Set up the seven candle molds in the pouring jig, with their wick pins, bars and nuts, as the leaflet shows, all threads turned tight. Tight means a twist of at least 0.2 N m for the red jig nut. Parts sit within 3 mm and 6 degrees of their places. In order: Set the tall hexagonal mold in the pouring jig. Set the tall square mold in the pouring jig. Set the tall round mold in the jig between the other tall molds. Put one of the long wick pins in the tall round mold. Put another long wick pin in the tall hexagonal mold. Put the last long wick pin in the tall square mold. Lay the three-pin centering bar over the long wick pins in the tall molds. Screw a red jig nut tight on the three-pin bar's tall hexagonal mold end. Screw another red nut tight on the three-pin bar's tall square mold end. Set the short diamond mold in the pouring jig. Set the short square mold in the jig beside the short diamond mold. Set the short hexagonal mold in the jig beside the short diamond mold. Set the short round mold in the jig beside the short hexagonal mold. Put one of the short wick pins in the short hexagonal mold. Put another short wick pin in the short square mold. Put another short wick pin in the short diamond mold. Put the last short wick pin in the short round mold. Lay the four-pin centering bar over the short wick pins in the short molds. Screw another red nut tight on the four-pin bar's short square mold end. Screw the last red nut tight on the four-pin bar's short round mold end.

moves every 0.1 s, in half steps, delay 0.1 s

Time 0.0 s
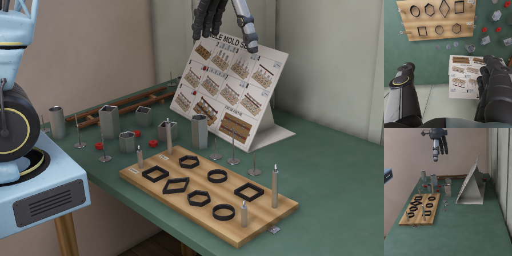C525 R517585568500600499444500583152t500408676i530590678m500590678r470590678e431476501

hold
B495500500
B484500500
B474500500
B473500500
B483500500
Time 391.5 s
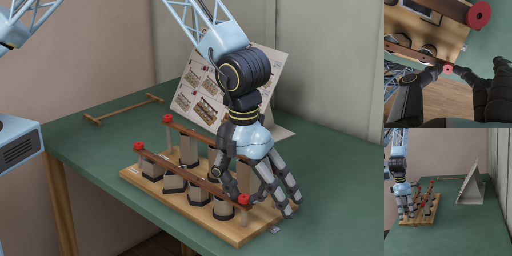C525 R518650490500600500581500441021t500476676i530607671m500520677r470608670e450511553

R500500500500596500500t500514495m500481492r500492505
R500500500500594500500t500515494i500496502m500479491r500494503e514536545
R500500500501594501500i500495502r500497501
R499500499501594501500t500516494i500495502m500478491r500498501
R499500499500594500500r500497501e513536539
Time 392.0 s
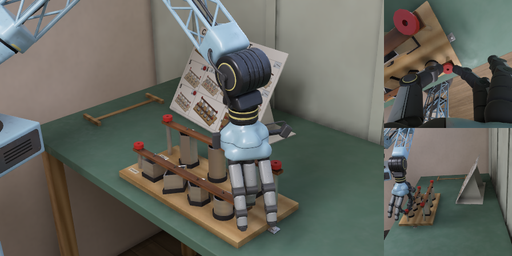C525 R518650490500600500506500400020t500477675i530597675m500520677r470599675e453520565

R500498500500594500500
R499498501500592500500e510538536
R499500499500590500500r500498501
R499498501500588500500e510538531
R499498501501590499500
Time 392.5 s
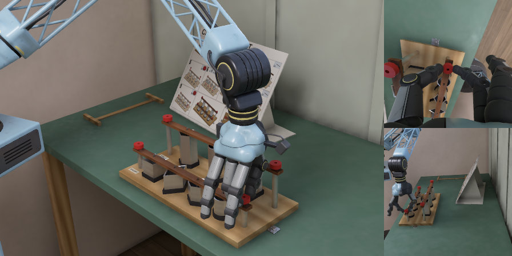C525 R518650490500600500429500429019t500477675i530595676m500520677r470595676e456529574

R499500501501590499500e510536528
R499500501501590501500
R499500501501588501500e511538524
R499498501500588500500
R499498501500586500500t500514495m500479492e505534521
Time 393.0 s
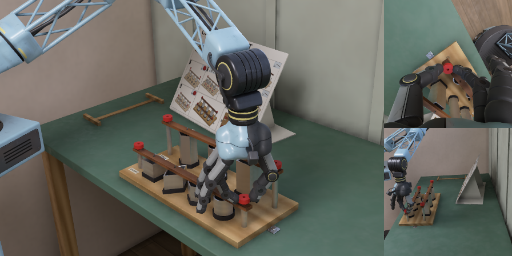C525 R517650490500600500400500504019t500477675i530595676m500520677r470594677e459539581

R499500501501586499500
R499500501501586499500e506532517
R500500503500564500500
R500498503501530501500
hold
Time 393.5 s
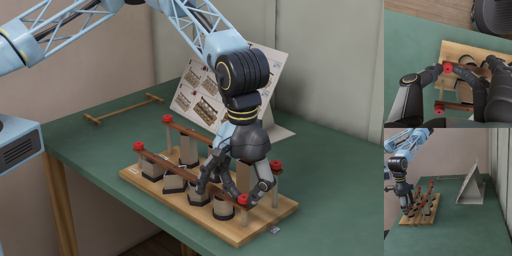C525 R517650490500600500425500566019t500477676i530595676m500520677r470594677e461547586

Rm500481493
Rt500513495m500482493
Rt500506498m500491497
R499500501500494500500t500499500m500499500
Rm500501500
R500500500500492500500
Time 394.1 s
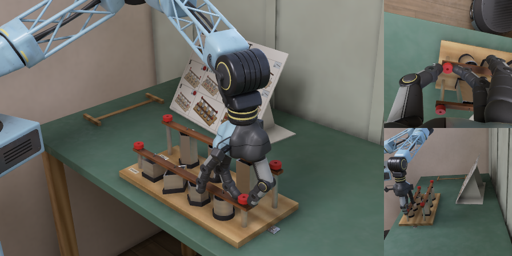C525 R517650490500600500425500566021t500476676i530595676m500520677r470594677e461547586

R500500500499472499500t500500499m500501500
R500498500499442499500t500499500m500502500e495482493
R499498499500422500500t500496500m500504500
R500500500500414500500
R500500500499414499500t500497500m500502500e492468482
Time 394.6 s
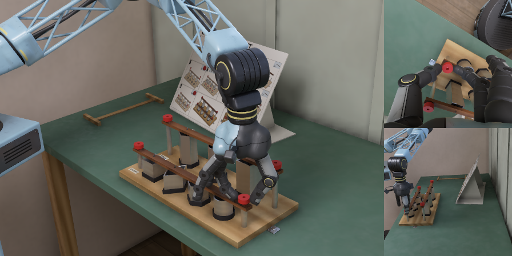C525 R517650491500600500406500534026t500473676i530595676m500523677r470594677e460543584

R499498499499412499500t500499500i500511494m500501500r500511494
R500498500499412499500i500517491m500501500r500519490
R501498499500410500500i500517490m500502500r500523486e492466476
R500498500499410501500i500515490
R500500500497410500500i500513491r500510491
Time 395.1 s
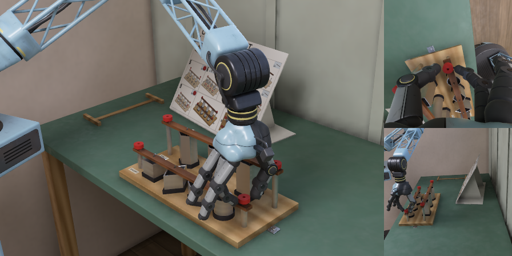C525 R517650490500600500411500455032t500471676i530610668m500526678r470613667e458534578

R500500500499412499500i500510493r500508493
R499498499500412500500i500506495r500508493e490466469
R501498499500410500500r500506495
R501500501500408500500i500502498r500505496
R500498500499406499500i500504496e488466465
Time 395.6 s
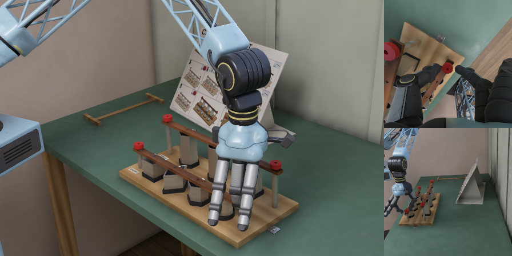C525 R518650490500600500473500404033t500471676i530622660m500527678r470622659e455525570

R500498500499406499500
R501500501500408500500
R500498500500408500500
R500498500500406500500i500503497e487470461
R499498501500404500500
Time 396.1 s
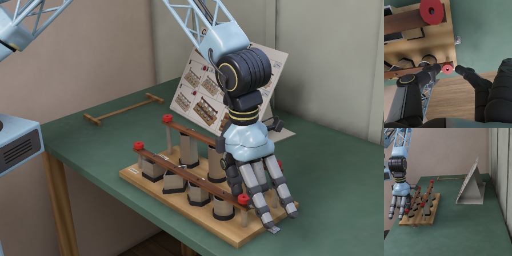C525 R518650490500600500555500416033t500471676i530622660m500527678r470623658e452515559

R500500500499404499500
R501498501499402499500
R500498500500412500500
R500498500500446500500i500503497
hold
